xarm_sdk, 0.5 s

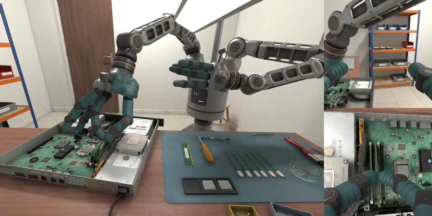R 1046 122 82, 45 16 -88, 54 -83 13, 0, tips 0 -14 231, 37 125 232, 0 11 234, -37 124 232. L 692 147 294, 57 -81 16, -82 -58 0, 117, tips 0 74 232, 37 -164 207, 0 -71 235, -37 -164 207. Camera 1247 565 358, -69 -62 -36, -68 73 4
right.set_servo_cartesian([1046.1, 121.6, 82.3, 171.7, -27.2, 36.9])
right.set_gripper_position(0)
right.move_thumb(0.0, -14.5, 231.3)
right.move_index(36.8, 124.7, 232.0)
right.move_middle(0.0, 10.9, 233.7)
right.move_ring(-36.8, 123.9, 232.5)
left.set_servo_cartesian([692.4, 147.2, 294.2, -0.6, -81.0, 125.9])
left.set_gripper_position(494)
left.move_thumb(0.0, 74.2, 232.0)
left.move_index(36.8, -164.4, 206.5)
left.move_middle(0.0, -71.3, 234.7)
left.move_ring(-36.8, -163.7, 206.9)

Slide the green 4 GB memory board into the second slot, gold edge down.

right.set_servo_cartesian([1045.9, 121.5, 78.6, 171.4, -27.4, 37.1])
right.move_thumb(0.0, 0.3, 224.7)
right.move_index(36.9, 124.8, 231.7)
right.move_middle(0.0, -11.0, 223.5)
right.move_ring(-36.9, 123.8, 232.5)
left.set_servo_cartesian([692.3, 147.1, 294.1, -0.7, -80.9, 126.0])
left.set_gripper_position(497)
left.move_thumb(0.0, 74.2, 232.1)
left.move_index(36.9, -163.6, 206.8)
left.move_middle(0.0, -71.7, 234.7)
left.move_ring(-36.9, -164.0, 206.6)
